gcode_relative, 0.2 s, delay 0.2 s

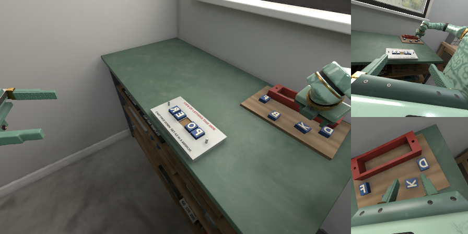R 515 -460 74, 27 -51 -82, -89 -46 -1, 56. L 399 274 214, 29 -93 -21, -95 -30 -2, 110. Base. Camera 172 -1 432, 70 0 -72, -1 -100 0

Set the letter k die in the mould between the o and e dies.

T1 G91 G1 X-0.7 Y0.7 Z-9.7 A0.0 B0.5 C-0.1 S47.1
